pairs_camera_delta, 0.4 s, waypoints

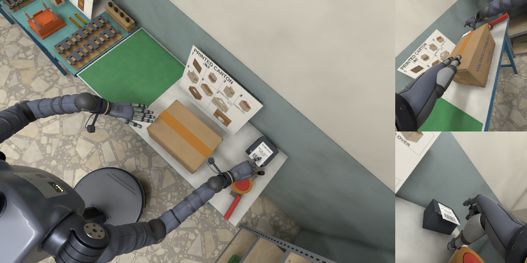R 253 157 1049, 55 -8 83, 72 -46 -52, 71, tips 15 -12 123, 15 106 123, 6 43 77, -10 39 70, -21 38 61. L -299 -48 987, 12 27 95, -99 2 12, 28, tips 55 -104 74, 27 -144 97, 4 -150 106, -17 -142 101, -40 -123 85. Base. Camera 1969, 13 -28 -95

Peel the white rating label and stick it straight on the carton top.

R: position x=+3 y=+0 z=+4 grip=-23 thumb thumb_x=+0 thumb_y=+18 thumb_z=+2 index index_x=+0 index_y=-13 index_z=+2 middle middle_x=+0 middle_y=+0 middle_z=-3 ring ring_x=+0 ring_y=+1 ring_z=-4 little little_x=+0 little_y=+1 little_z=-1 | L: thumb thumb_x=+0 thumb_y=+0 thumb_z=+0 index index_x=+0 index_y=+1 index_z=+1 middle middle_x=+0 middle_y=-3 middle_z=-4 ring ring_x=-1 ring_y=-3 ring_z=-4 little little_x=+0 little_y=+0 little_z=+0 | base forward=+0 left=+0 turn_left=+0.0
